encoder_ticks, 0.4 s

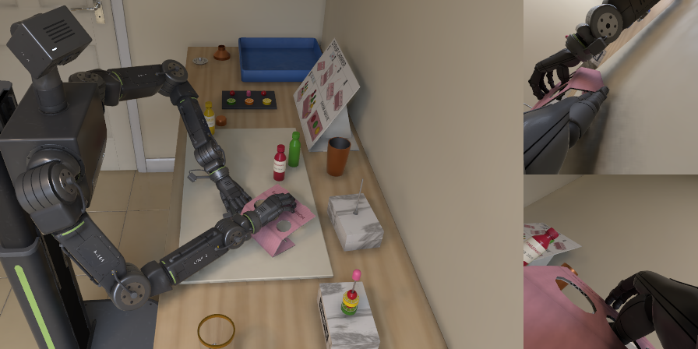R joints 21 11 -34 86 4 -6 17, 620 7 75, 71 42 -56, 48 28 83, 27, tips 13 26 105, 18 65 106, 3 67 105, -11 61 102, -23 51 92. L joints 76 49 -114 109 27 -17 45, 471 92 -16, 17 -14 -98, -54 82 -21, 25, tips 46 -87 62, 22 -120 82, 4 -129 85, -15 -121 84, -33 -103 71. Torso joints 712. Base. Camera 429 -1020 1009, 9 78 -61, 100 -9 3
2291,2174,1667,3032,2093,1982,2238,27,13,26,105,18,65,106,3,67,105,-11,61,102,-23,51,92,2911,2606,752,3289,2352,1851,2559,25,46,-87,62,22,-120,82,4,-129,85,-15,-121,84,-33,-103,71,712,0,0,2048

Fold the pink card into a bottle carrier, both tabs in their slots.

2350,2215,1612,3072,2153,1788,2257,10,13,31,104,18,61,106,3,66,105,-11,60,102,-23,59,92,2948,2567,696,3269,2410,1829,2549,10,46,-88,62,23,-105,95,3,-102,105,-15,-120,82,-33,-103,71,710,0,0,2048
